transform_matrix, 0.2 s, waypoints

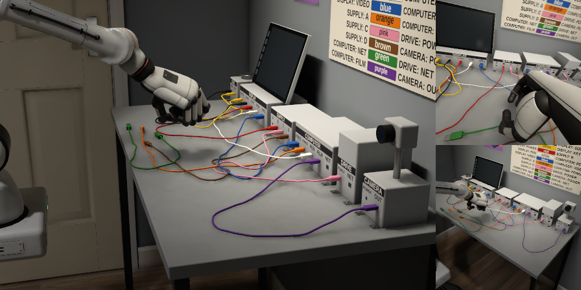R 557 78 875, 14 38 -92, 95 -32 1, 10, tips 25 44 155, 25 89 157, 9 62 105, -14 57 94, -30 55 85. Base. Camera 268 -1483 1327, 23 92 -31, 97 -24 -1
matrix: 0.291 0.947 0.137 0.557 0.869 -0.321 0.376 0.078 0.400 0.010 -0.916 0.875; gripper: 0.010; thumb: 0.025 0.044 0.155; index: 0.025 0.089 0.157; middle: 0.009 0.062 0.105; ring: -0.014 0.057 0.094; little: -0.030 0.055 0.085
base: 0.000 0.000 0.000

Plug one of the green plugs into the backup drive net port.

matrix: -0.029 0.999 -0.014 0.528 0.909 0.032 0.417 0.152 0.417 0.000 -0.909 0.860; index: 0.024 0.089 0.157; middle: 0.009 0.061 0.105; ring: -0.014 0.058 0.093; little: -0.031 0.056 0.084
